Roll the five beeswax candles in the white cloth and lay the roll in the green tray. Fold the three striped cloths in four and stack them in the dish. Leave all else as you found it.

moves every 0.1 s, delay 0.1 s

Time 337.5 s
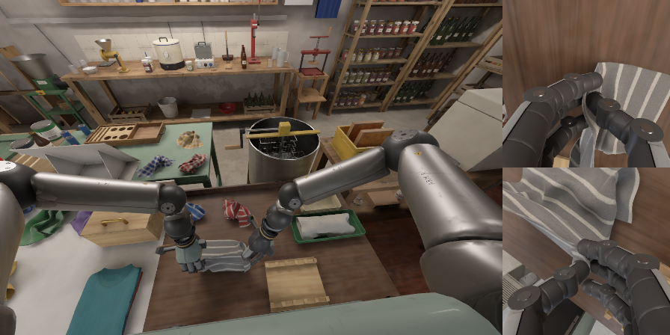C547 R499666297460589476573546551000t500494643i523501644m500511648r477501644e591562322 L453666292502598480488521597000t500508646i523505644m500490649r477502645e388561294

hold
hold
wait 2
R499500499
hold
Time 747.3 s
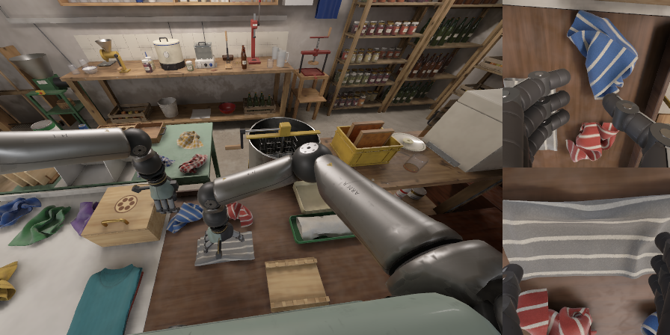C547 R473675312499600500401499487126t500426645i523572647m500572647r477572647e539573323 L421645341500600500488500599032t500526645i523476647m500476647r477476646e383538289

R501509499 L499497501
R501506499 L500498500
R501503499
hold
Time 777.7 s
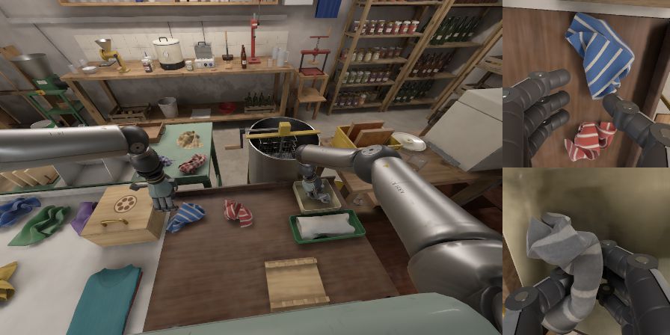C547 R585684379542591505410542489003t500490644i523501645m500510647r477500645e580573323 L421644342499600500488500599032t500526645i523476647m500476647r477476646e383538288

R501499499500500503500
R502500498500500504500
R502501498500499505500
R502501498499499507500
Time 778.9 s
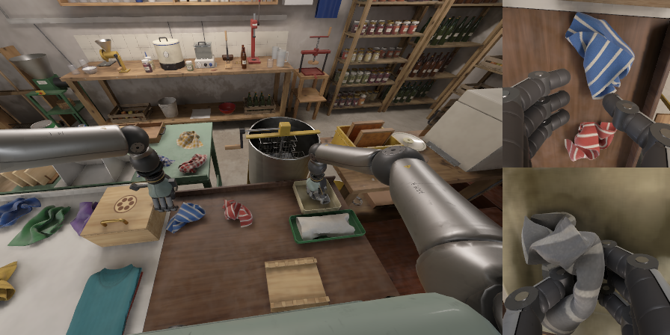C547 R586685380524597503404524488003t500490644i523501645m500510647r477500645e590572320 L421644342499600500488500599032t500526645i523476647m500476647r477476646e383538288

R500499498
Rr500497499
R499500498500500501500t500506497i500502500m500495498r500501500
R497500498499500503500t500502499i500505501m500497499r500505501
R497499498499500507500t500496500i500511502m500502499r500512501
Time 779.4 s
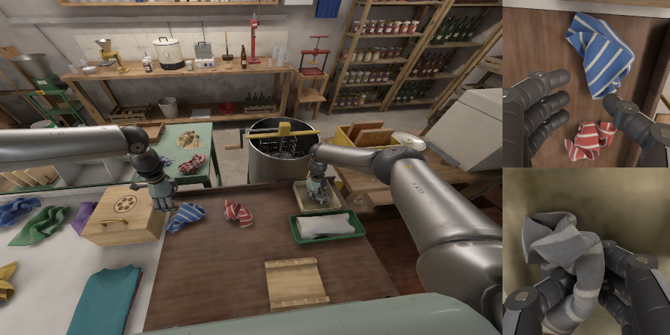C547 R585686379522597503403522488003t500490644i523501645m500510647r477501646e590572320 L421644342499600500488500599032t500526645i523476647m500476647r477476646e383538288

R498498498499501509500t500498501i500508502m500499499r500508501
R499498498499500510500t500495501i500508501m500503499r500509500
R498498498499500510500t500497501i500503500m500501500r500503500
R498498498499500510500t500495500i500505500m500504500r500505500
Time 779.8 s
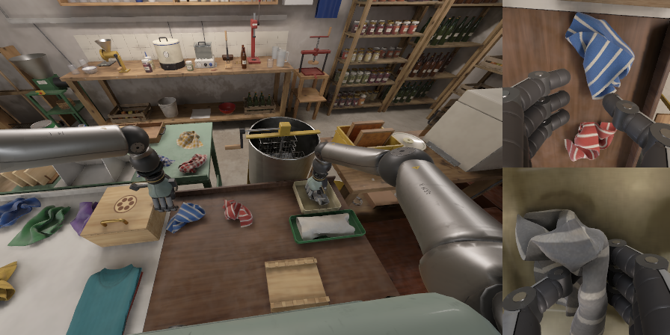C547 R584685379509600501401509488007t500487645i523511646m500511646r477511646e595572318 L421644342499600500488500599032t500526645i523476647m500476647r477476646e383538288

R498497499499500511500t500498500i500502500m500501500r500501500
R499496499499500511500t500496500i500505500m500504500r500504500
R498497498499500510500t500499500i500502500m500502500r500502500
R498497498499500508500t500495500i500505500m500505500r500505500
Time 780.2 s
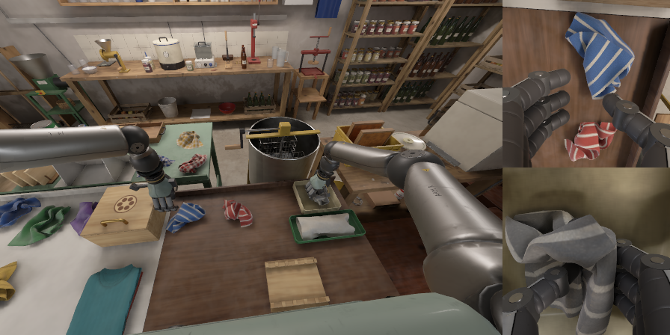C547 R583684379493600499401493488013t500484645i523515646m500514646r477514646e599572316 L421644342499600500488500599032t500526645i523476647m500476647r477476646e383538288

R498497498499500507500t500498500i500501500m500502500r500502500
R498497498499500507500t500495500i500504500m500504500r500504500
R498497498499500507500t500498500i500501500m500501500r500501500
R498497498499500506500t500495500i500505500m500504500r500504500
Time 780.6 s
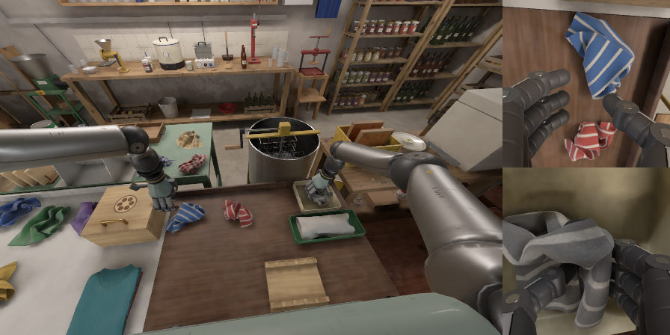C547 R582683379482598497402482488020t500480645i523518646m500518646r477518646e600573316 L420644342499600500488500599032t500526645i523476647m500476647r477476646e383538288

R498497498500500506500t500499500i500502500m500501500r500501500
R498496499500500507500t500496500i500505500m500505500r500505500
R499496498499500507500t500499500i500501500m500502500r500502500
R498496498499500507500t500495500i500504500m500505500r500505500
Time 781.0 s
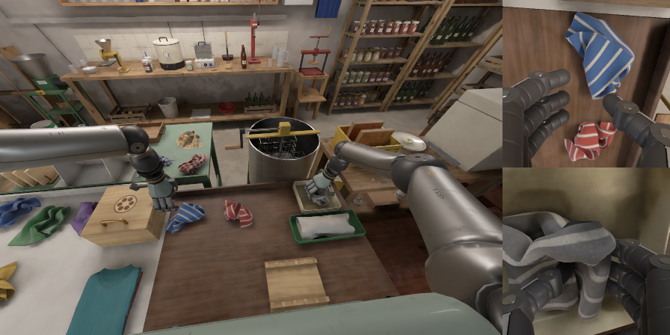C547 R581682379472596497405472488026t500478645i523521647m500521646r477521646e600574315 L420644342499600500488500599032t500526645i523476647m500476647r477476646e382538288

R498497498499500506500t500498500i500501500m500501500r500501500
R498497498500500506500t500495500i500504500m500504500r500504500
R498496498500500505500t500499500i500501500m500501500r500501500
R498496498500500503500t500496500i500504500m500504500r500504500
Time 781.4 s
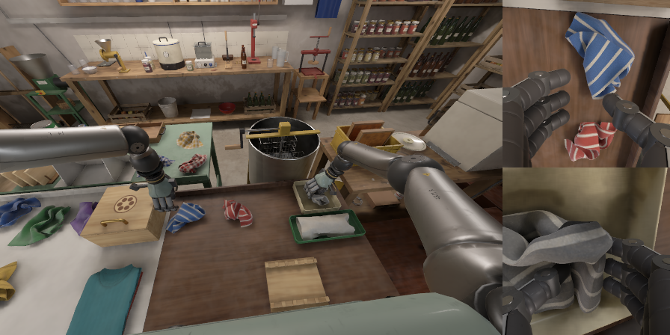C547 R580681379463593496408463489033t500474645i523524647m500524647r477524647e599575315 L421644342499600500488500599032t500526645i523476647m500476647r477476646e383538288

R497497498t500499500i500501500m500501500r500501500
R496498497t500496500i500504500m500504500r500504500
R496498497t500499500i500501500m500501500r500501500
R497497498t500496500i500504500m500504500r500504500
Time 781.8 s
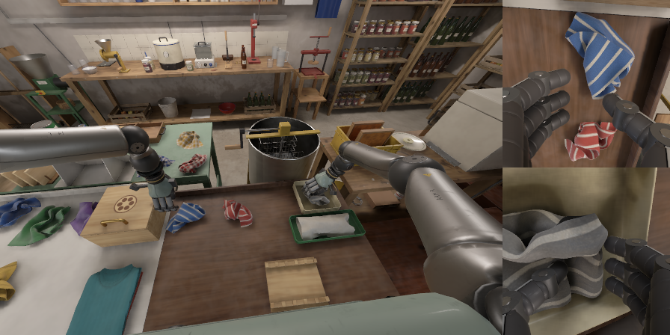C547 R579681379462592495408461489038t500472645i523527647m500527647r477527647e600575315 L420644342499600500488500599032t500526645i523476647m500476647r477476646e382538288

R497497498t500499500i500501500m500501500r500501500
R497498498t500496500i500504500m500504500r500504500
R497498498t500499500i500501500m500501500r500501500
R496498498t500496500i500504500m500504500r500504500
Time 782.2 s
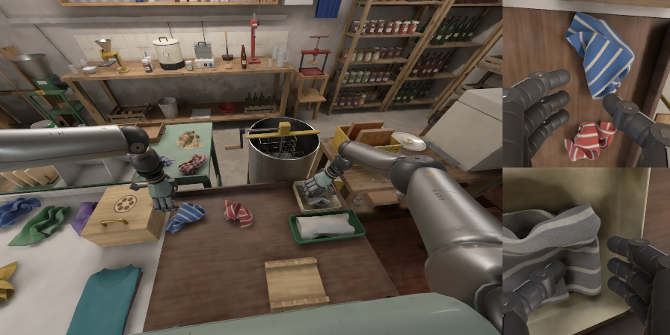C547 R578680379462592495408461489043t500469645i523530647m500530647r477530647e600575315 L420644342499600500488500599032t500526645i523476647m500476647r477476646e382538288

R497497498t500499500i500501500m500501500r500501500
R497497497t500495500i500504500m500504500r500504500
R497498497t500499500i500501500m500501500r500501500
R496498497t500495500i500504500m500504500r500504500
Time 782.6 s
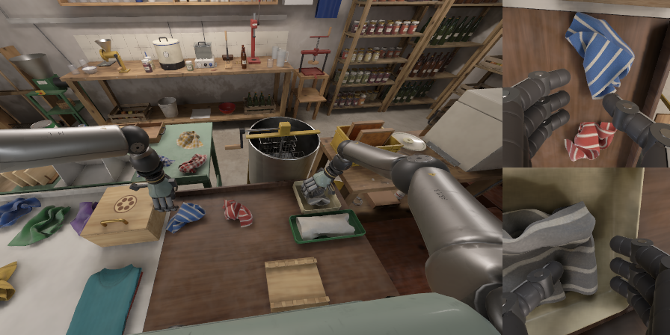C547 R576679378462592495408461489048t500467645i523532647m500532647r477532647e601574315 L420644342499600500488500599032t500526645i523476647m500476647r477476646e383538288

R496498498t500493500i500507500m500506500r500506500
Rt500490500i500510500m500510500r500510500
Rt500488500i500511500m500512500r500512500
Rt500487500i500512500m500512500r500512500
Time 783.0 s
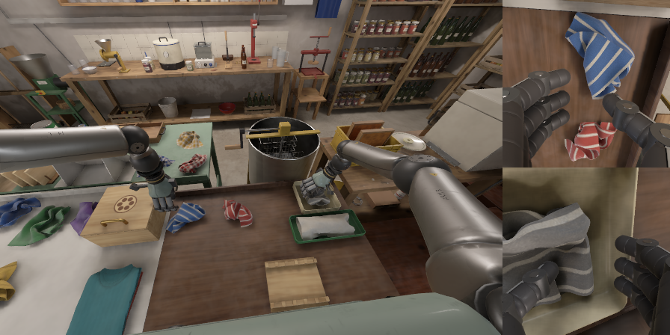C547 R575679378462592495408461489062t500460645i523539647m500539647r477539647e601574315 L420644342499600500488500599032t500526645i523476647m500476647r477476646e383538288

Rt500487500i500512500m500512500r500512500
Rt500487500i500512500m500512500r500512500
Rt500488500i500511500m500511500r500511500
hold
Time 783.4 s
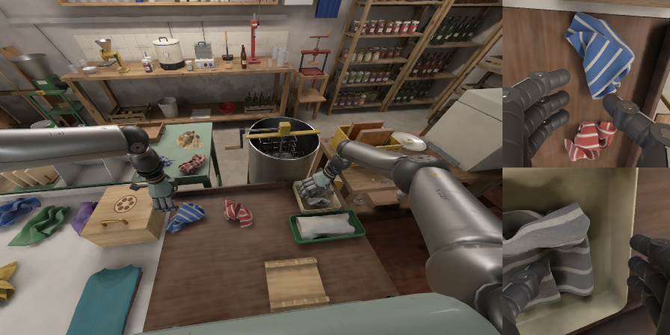C547 R575679378462592495408461489090t500446646i523553647m500553647r477553647e601574315 L420644342499600500488500599032t500526645i523476647m500476647r477476646e382538288

hold
hold
hold
R500496498t500500499i500500499r500500499
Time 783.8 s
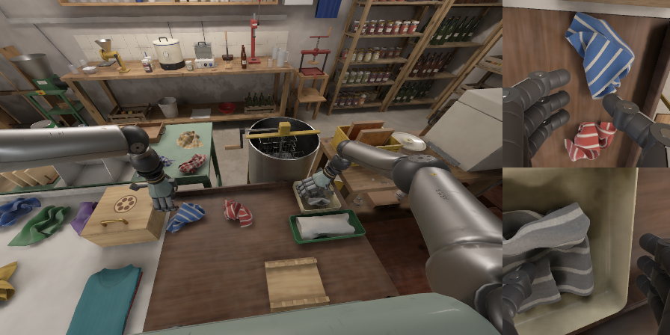C547 R575679378462592495408461489101t500440646i523558647m500558647r477558647e601574315 L420644342499600500488500599032t500526645i523476647m500476647r477476646e382538288

R500494498500500499500
R501491498500501497500
R501489498500501497500
R502486500500500496500
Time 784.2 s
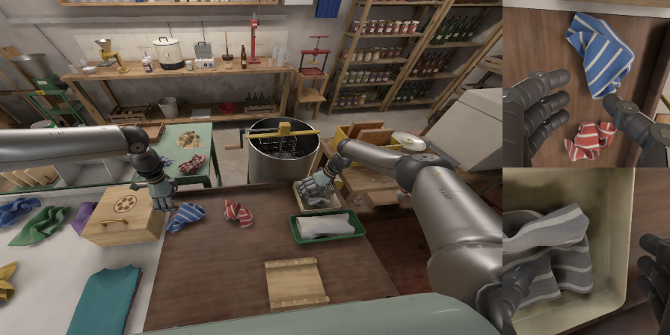C547 R576677378464593496407464489101t500440645i523558646m500558647r477558646e603572314 L420644342499600500488500599032t500526645i523476647m500476647r477476646e382538288

R502485501500500495500e498487503
R502485501501500495500
R503485501501500495500
R504486501500500494500
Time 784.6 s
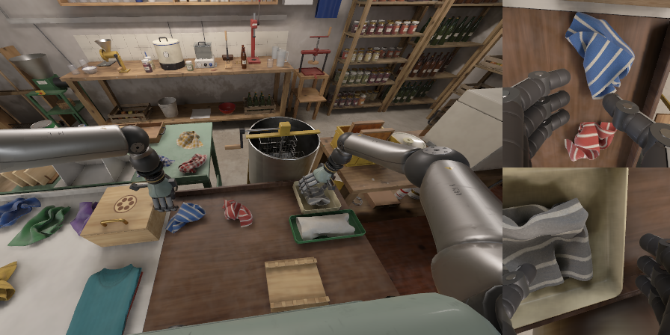C547 R577671379471596497405471489101t500440645i523558646m500558647r477558646e605566314 L421644342499600500488500599032t500526645i523476647m500476647r477476646e383538288

R503486502500500494500
R503486503501500494500
R504486503501500494500
R504486503500500494500
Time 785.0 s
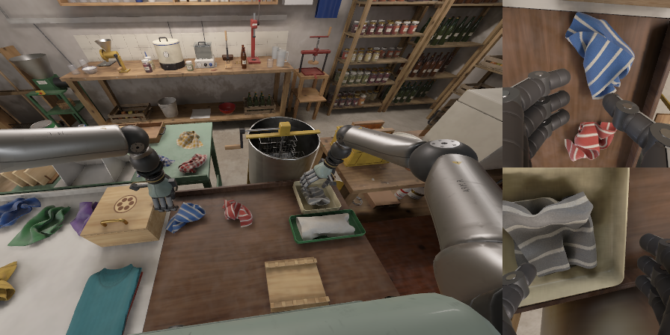C547 R579665381480598497403479489101t500440645i523558646m500558647r477558646e605562315 L421644342499600500488500599032t500526645i523476647m500476647r477476646e383538288

R503486504501500494500
R503487503501500494500
R502489502500500495500
R502492501500500497500
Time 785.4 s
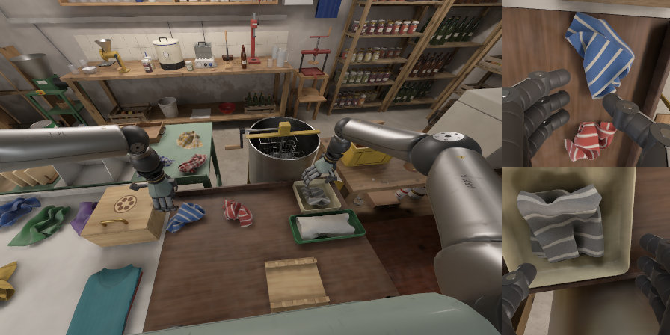C547 R581660383488599498401488489101t500440645i523558646m500558647r477558646e603558317 L421644342499600500488500599032t500526645i523476647m500476647r477476646e383538288

R501494500501500498500
R501496499
hold
hold
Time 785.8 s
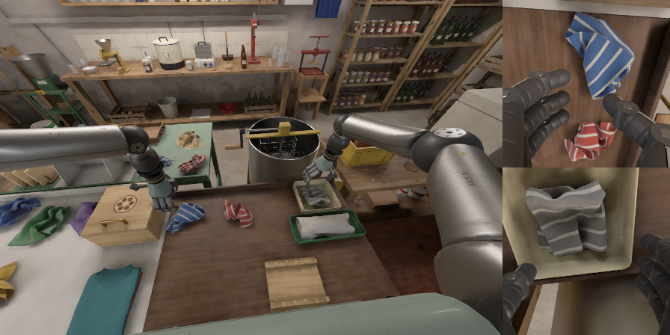C547 R581658384491600499401491489101t500440645i523558646m500558647r477558646e603557317 L421644342499600500488500599032t500526645i523476647m500476647r477476646e383538288

hold
R500500499t500503501i500495501m500497500r500495501
R500501499500500499500t500507501i500492501m500494500r500491501
R500503499t500510500i500488500m500491499r500488500
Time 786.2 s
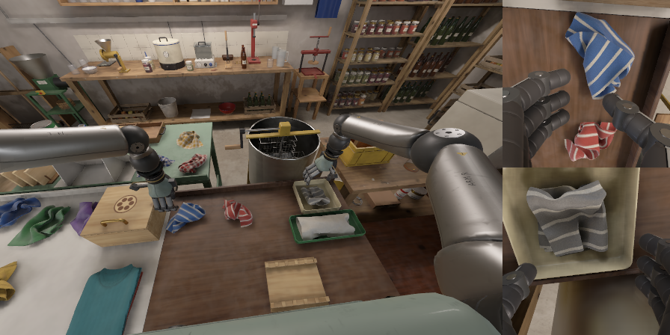C547 R581658384491600499401491489097t500442645i523555647m500556647r477555647e602558317 L420644342499600500488500599032t500526645i523476647m500476647r477476646e382538288

R500504499500499498500t500510500i500488500m500489500r500488500
R500505500t500508500i500489500m500488500r500489500
R499506500500500498500t500506500i500489500m500488500r500489500
R499507500t500506500i500489500m500488500r500488500
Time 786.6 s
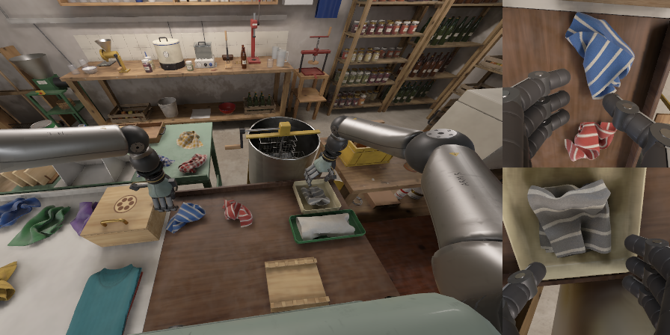C547 R582661384494600498401494488075t500451645i523542647m500543647r477541647e600559318 L420644342499600500488500599032t500526645i523476647m500476647r477476646e383538288

R500507500501500498500t500507500i500488500m500488500r500488500
R500506500501500498500t500508500i500488500m500488500r500488500
R500505499500500498500t500509500i500488500m500488500r500488500
R500506499500500498500t500510500i500495500m500490500r500495500
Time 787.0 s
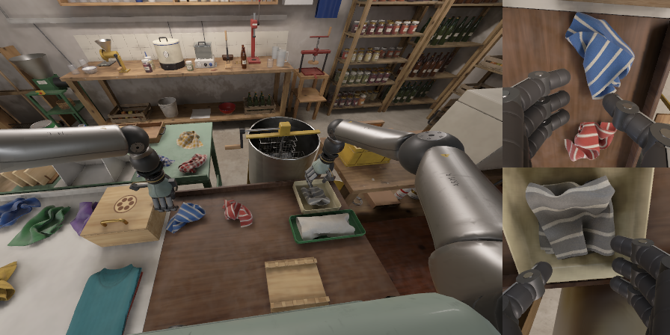C547 R582664385497600499401496488054t500459645i523528647m500530647r477528647e598561319 L421644342499600500488500599032t500526645i523476647m500476647r477476646e382538288

R500506500501500498500t500511500i500495500m500495500r500495500
R501506500501500498500t500512500i500497500m500496500
R500506500500500498500t500502500i500499500m500499500r500499500
R500507500500500498500t500504498i500496499m500496499r500497499
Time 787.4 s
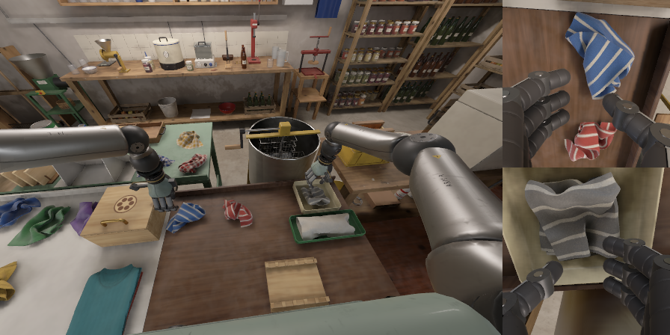C547 R582668385500600499401499488037t500469645i523524647m500524647r477524647e596563320 L420644342499600500488500599032t500526645i523476647m500476647r477476646e382538288

R500506500t500503499i500499500m500499500r500499500
R500506499501500498500t500506500
R499506499
R500506500500499498500t500501500
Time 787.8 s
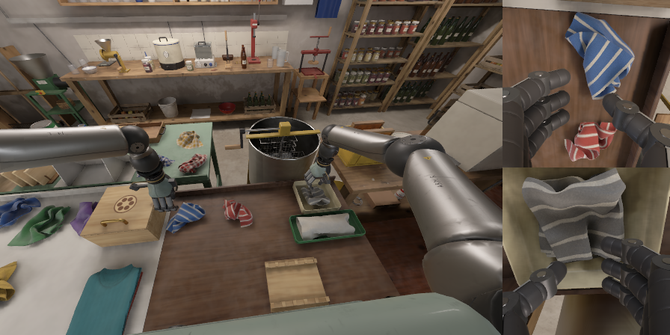C547 R582671386502600500401502488032t500473645i523523647m500523646r477523647e594565320 L421644342499600500488500599032t500526645i523476647m500476647r477476646e383538288

R500506500500499498500t500503499i500498500m500498500r500498500
R500506500501500498500t500502500i500501500m500501500r500501500
R501506500501500498500i500501500m500501500r500501500
R501506499i500501500m500501500r500501500
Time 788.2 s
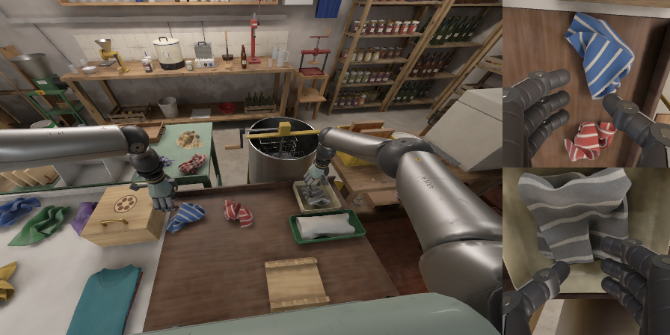C547 R582674387505600500401505487030t500475645i523523647m500523647r477523647e591567321 L421644342499600500488500599032t500526645i523476647m500476647r477476646e383538288

R500506498500500499500
R500507498
R500506499
R499506499
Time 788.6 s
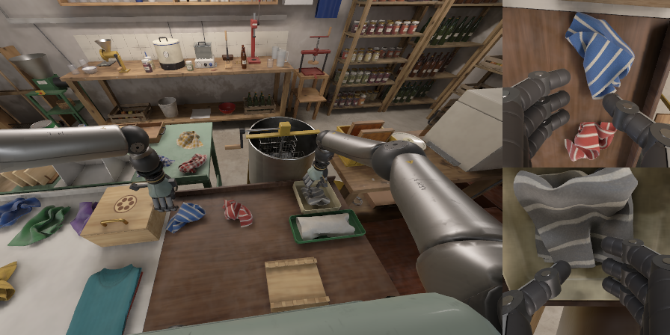C547 R582678387506600500401506487030t500476645i523523647m500523647r477523647e588569322 L421644342499600500488500599032t500526645i523476647m500476647r477476646e383538288

R500506498
R500506498
R500506498
R500506498
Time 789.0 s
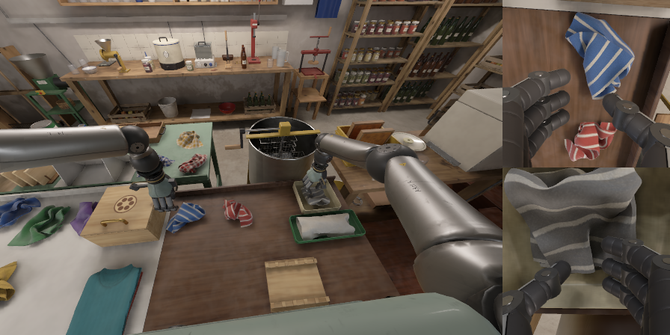C547 R582681387506600500401506488030t500476645i523523647m500523647r477523647e586572322 L421644342499600500488500599032t500526645i523476647m500476647r477476646e383538288

R500506498
R500506498
R500506498
R500505498
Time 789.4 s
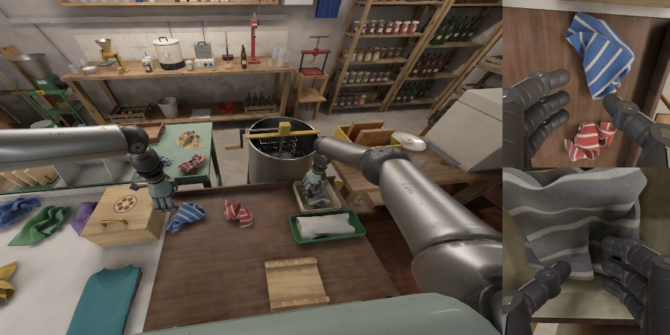C547 R582684387506600500401506488030t500476645i523523647m500523647r477523647e584575322 L421644342499600500488500599032t500526645i523476647m500476647r477476646e383538288

R500505498
R500503498
R500502498
hold
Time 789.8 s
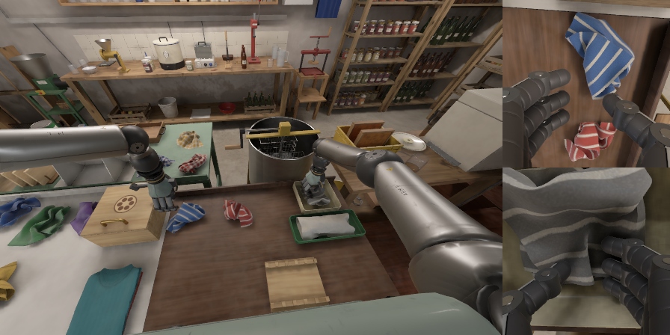C547 R582686387506600500401506488030t500476645i523523647m500523646r477523647e582576322 L421644342499600500488500599032t500526645i523476647m500476647r477476646e383538288

hold
R500499497
hold
hold
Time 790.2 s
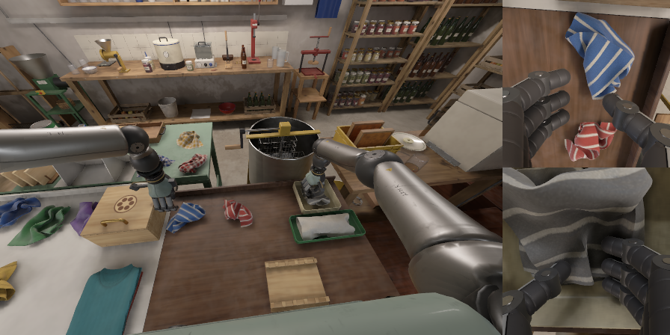C547 R582686387506600500401506488030t500476645i523523647m500523646r477523646e582576322 L421644342499600500488500599032t500526645i523476647m500476647r477476646e383538288

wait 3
R500500498
hold
R500500497
Rm500501501
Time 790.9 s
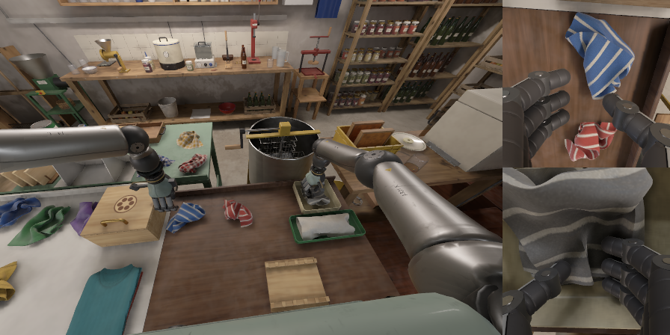C547 R582687387506600500401506488030t500476645i523523647m500523646r477523646e582577322 L421644342499600500488500599032t500526645i523476647m500476647r477476646e383538288

hold
hold
R501500498t500498500i500502500m500503501r500503501
R502500498
R502500497t500496500i500503500m500505500r500505500
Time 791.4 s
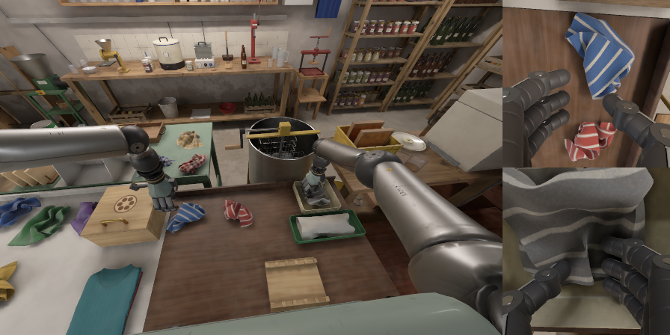C547 R583686387506600500401505488032t500475645i523524647m500524647r477524647e582577322 L421644342499600500488500599032t500526645i523476647m500476647r477476646e383538289

R502500497t500497500m500505500r500505500
R502500498500500499500i500502500m500505500r500505500
R502500498t500497500i500503500m500506501r500505500
R502500497t500497500i500503500m500506501r500505500
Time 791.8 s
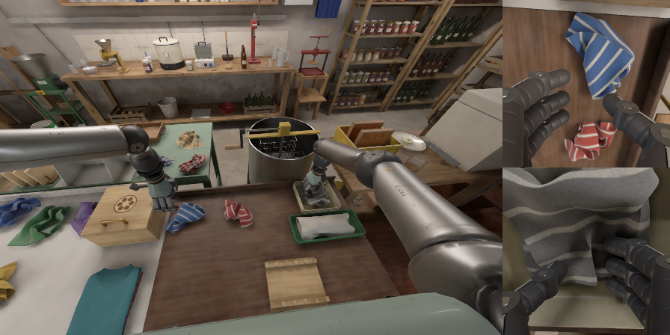C547 R583686387506600500401506488039t500472645i523527647m500528646r477528647e582577322 L421644342499600500488500599032t500526645i523476647m500476647r477476646e383538288

R502500497t500497500i500503500m500506501r500505500
R502500498t500497500i500503500m500506500r500505500
R502500498t500497500i500503500m500507500r500505500
R501500497t500497500i500503500m500506500r500505500
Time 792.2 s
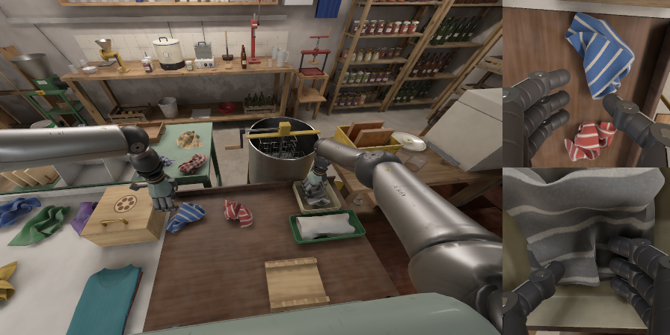C547 R584686388506600500401506488046t500469645i523530647m500532646r477533646e582577322 L421644342499600500488500599032t500526645i523476647m500476647r477476646e383538289

R501500497t500496500i500503500m500506500r500505500
R502500498t500496500i500503500m500506500r500504500
R502500498t500496500i500503500m500506500r500505500
R501500497t500496500i500503500m500506501
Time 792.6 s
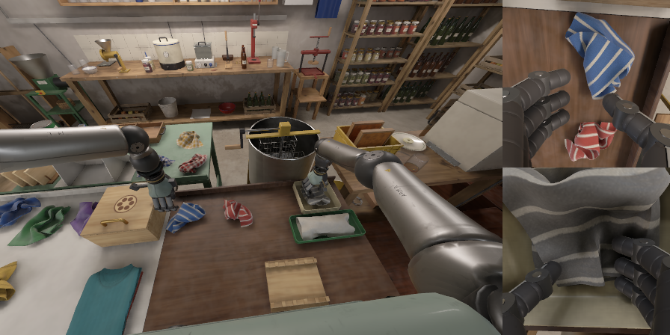C547 R585686388506600500401506488054t500465645i523534647m500537646r477537646e582577322 L421644342499600500488500599032t500526645i523476647m500476647r477476646e383538289

R501500497t500496500i500503500m500505501r500504501
R501500497
hold
Ri500501500r500501500
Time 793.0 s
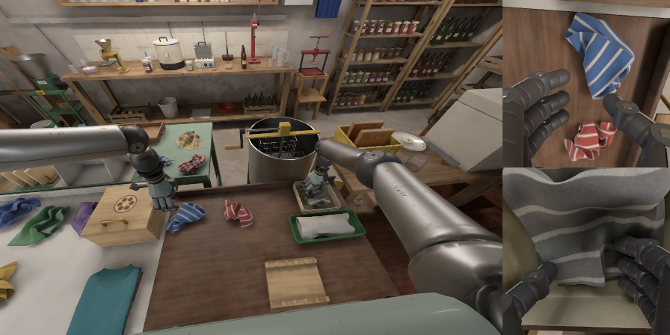C547 R586686388506600500401506488060t500462645i523536647m500539646r477539647e582577322 L421644342499600500488500599032t500526645i523476647m500476647r477476646e383538288

Rm500502500r500499500
Rm500501500
Rr500499500
Rr500498500
R500499498i500501500
R500499497500500498500m500501501
R499498497501500497500m500500501
R499497497501500496500
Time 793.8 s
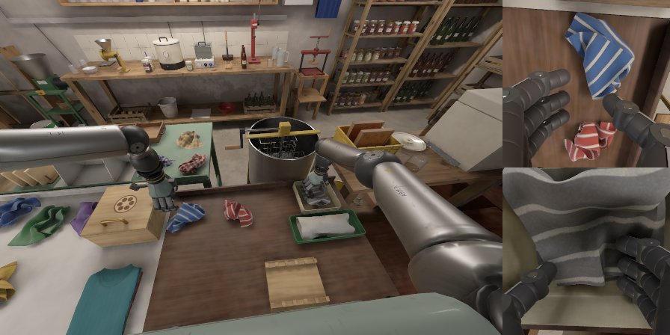C547 R586686388508600501401508488060t500462645i523537647m500539647r477538647e583576322 L421644342499600500488500599032t500526645i523476647m500476647r477476646e383538288

R499497497501500494500r500499500
R498496498501500493500m500499500
R498495498501500493500
R499494498501500494500
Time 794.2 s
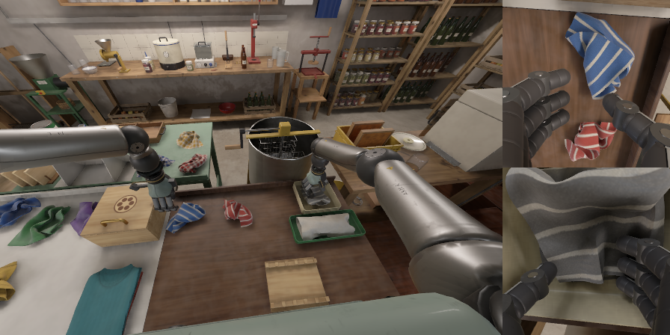C547 R585685388517598502402517488060t500461645i523537647m500539647r477538647e582575322 L421644342499600500488500599032t500526645i523476647m500476647r477476646e383538288

R499495498501500494500
R501496498501500494500
R502496498500500496500
R504497499500500497500
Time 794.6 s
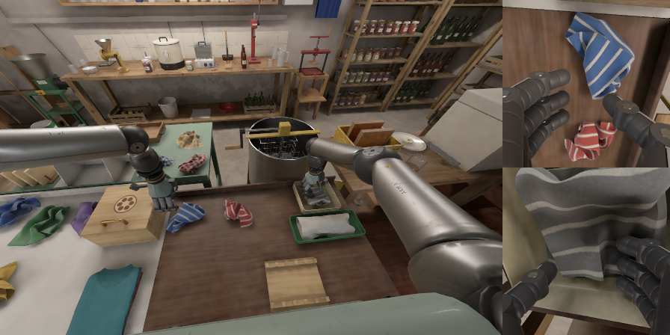C547 R586683387525597503404525488059t500461645i523537647m500538647r477538647e580574323 L421644342499600500488500599032t500526645i523476647m500476647r477476646e383538288

R504498499
R504499498500500499500
R505498498500500498500
R504498498
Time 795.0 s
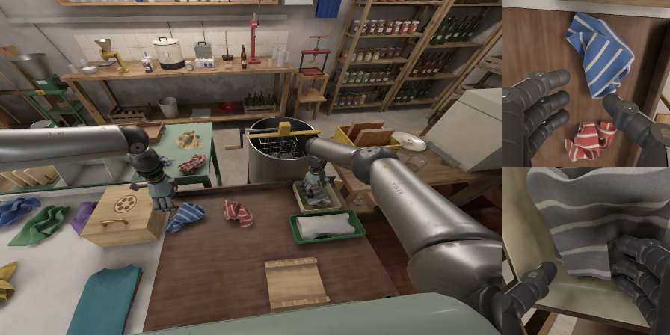C547 R588683388528596503405528488059t500461645i523537647m500538647r477538647e579575323 L421644342499600500488500599032t500526645i523476647m500476647r477476646e383538288

R504498498501500499500
R504498498501500499500
R505498499
R505498499
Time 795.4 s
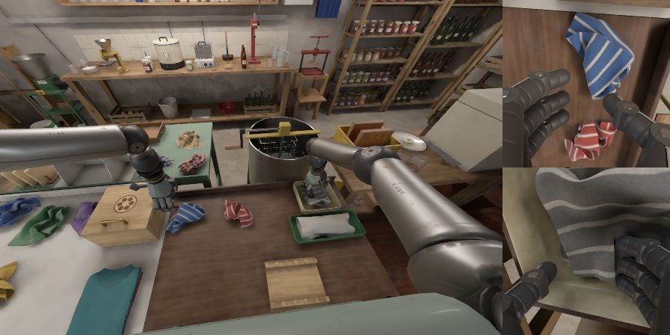C547 R590683388529596504405529488059t500461645i523537647m500538647r477538647e580574323 L421644342499600500488500599032t500526645i523476647m500476647r477476646e383538288

R505499498
R505499498
R505498498
R504498498
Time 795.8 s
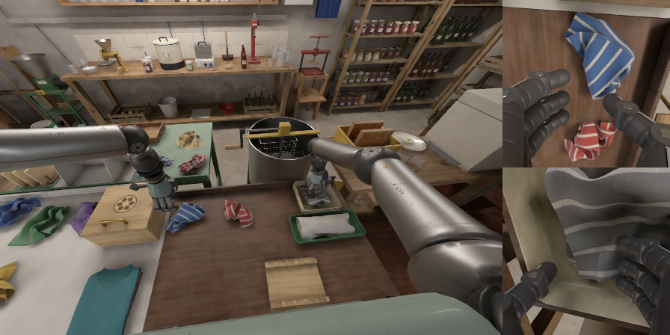C547 R592683388529596504405529488059t500461645i523537647m500538647r477538647e580574323 L421644342499600500488500599032t500526645i523476647m500476647r477476646e383538288

R504498499
R504498498
R503498498
hold
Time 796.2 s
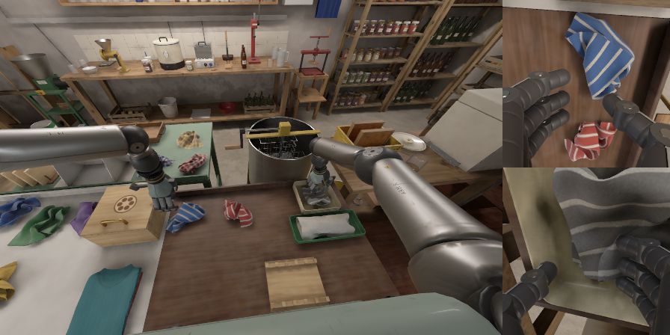C547 R593682388529596504405529488059t500461645i523537647m500538647r477538647e581574322 L421644342499600500488500599032t500526645i523476647m500476647r477476646e383538288

R501499498
hold
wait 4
R500498497
hold
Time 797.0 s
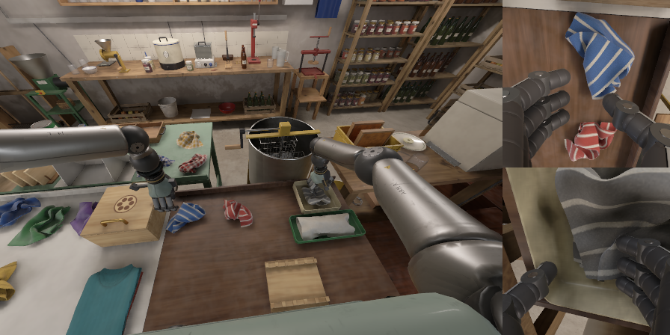C547 R593682388529596504405529488059t500461645i523537647m500538647r477538647e581574322 L421644342499600500488500599032t500526645i523476647m500476647r477476646e383538288

hold
hold
R501499498500500499500t500504500i500496500m500496500r500496500
Rt500505500i500495500m500495500r500495500
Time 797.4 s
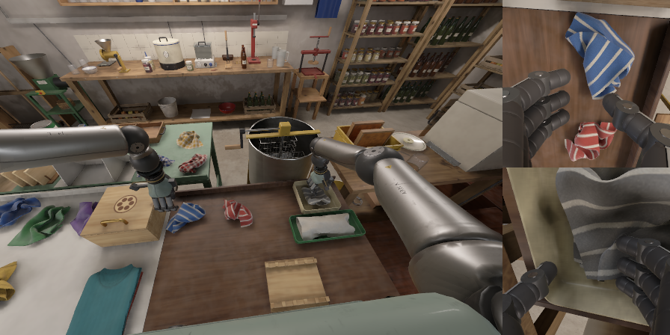C547 R594682388529596504405530488059t500462645i523537647m500538647r477537647e581574323 L421644342499600500488500599032t500526645i523476647m500476647r477476646e383538288

R501499498500500499500i500495500m500495500r500495500
R502499498500500498500t500501500i500499500m500499500r500499500
R503499498500500498500t500504499i500498499m500497499r500497499
R503499499501500498500t500502500i500498500r500498500
